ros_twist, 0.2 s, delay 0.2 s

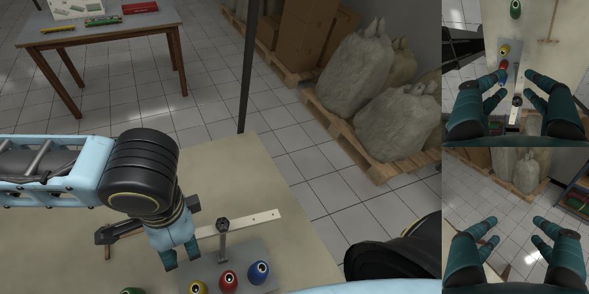R 182 -611 394, 46 -59 -66, -79 -62 0, 55, tips 19 -36 131, 19 36 131, -19 36 131, -19 -36 131. L 261 3 379, 1 -1 -100, 100 3 1, 28, tips 18 22 131, 19 -22 131, -19 -22 131, -19 22 131. Base. Camera 123 -27 783, 59 -22 -78, -35 -94 0

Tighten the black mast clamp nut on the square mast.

right_twist: {linear: {x: 0.000, y: 0.000, z: 0.000}, angular: {x: 0.00, y: 0.00, z: 0.00}}
right_gripper: {position: 0.056}
right_thumb: {thumb_x: 0.000, thumb_y: 0.000, thumb_z: 0.000}
right_index: {index_x: 0.000, index_y: 0.000, index_z: 0.000}
right_middle: {middle_x: 0.000, middle_y: 0.000, middle_z: 0.000}
right_ring: {ring_x: 0.000, ring_y: 0.000, ring_z: 0.000}
left_twist: {linear: {x: -0.001, y: 0.011, z: -0.002}, angular: {x: 0.00, y: 0.00, z: 0.00}}
left_gripper: {position: 0.028}
left_thumb: {thumb_x: 0.000, thumb_y: 0.000, thumb_z: 0.000}
left_index: {index_x: 0.000, index_y: 0.000, index_z: 0.000}
left_middle: {middle_x: 0.000, middle_y: 0.000, middle_z: 0.000}
left_ring: {ring_x: 0.000, ring_y: 0.000, ring_z: 0.000}
cmd_vel: {linear: {x: 0.000, y: 0.000}, angular: {z: 0.00}}
